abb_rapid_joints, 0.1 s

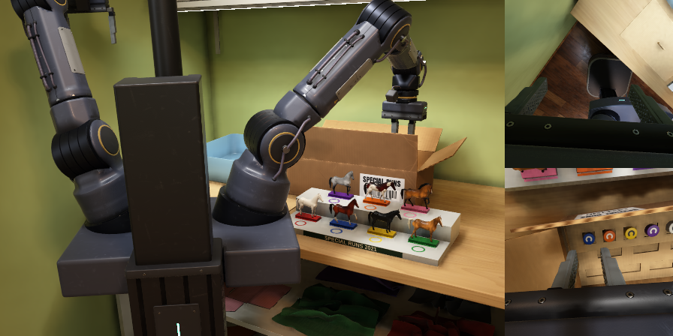R joints 73 28 39 78 -35 72 -173, 353 -582 188, -5 3 -100, 60 80 0, 31. L joints -12 19 1 50 -21 113 5, 457 264 504, 0 0 -100, 0 -100 0, 110. Torso joints 565. Base. Camera -997 -122 565, 95 -3 -30, -4 -100 -4
T_ROB_R: MoveAbsJ [72.7,28.2,38.9,78.4,-35.1,72.1,-172.6], vmax, fine, tool0;
T_ROB_R: g_MoveTo 30.7;
T_ROB_L: MoveAbsJ [-12.3,19.4,0.5,50.3,-21.5,113.4,4.7], vmax, fine, tool0;
T_ROB_L: g_MoveTo 110.0;
Set_torso [565.5];
Set_base [0.0,0.0,0.0];

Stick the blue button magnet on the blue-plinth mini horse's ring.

T_ROB_R: MoveAbsJ [76.0,33.7,43.5,80.1,-41.8,68.5,-171.7], vmax, fine, tool0;
T_ROB_L: MoveAbsJ [-12.3,19.3,0.5,50.7,-21.5,113.1,4.7], vmax, fine, tool0;
Set_torso [566.6];
